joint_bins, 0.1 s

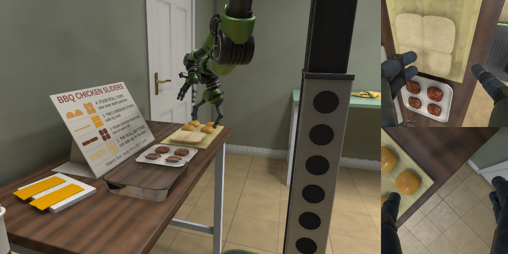R joints 40 42 24 16 -111 -9, 515 -479 140, 19 32 -93, 78 -62 -6, 126, tips 0 -75 146, 12 74 147, -12 74 147. L joints -60 13 72 19 -96 60, 312 -174 104, 30 1 -95, -95 -1 -30, 78, tips 0 48 146, 12 -47 147, -12 -47 147. Torso joints 845. Base. Camera -20 922 401, 33 -90 -27, -94 -34 0

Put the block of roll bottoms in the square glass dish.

128 127 129 128 127 128 255 128 128 128 128 128 128 128 128 128 129 131 116 128 137 124 157 128 128 128 128 128 128 128 128 128 128 128 128 128
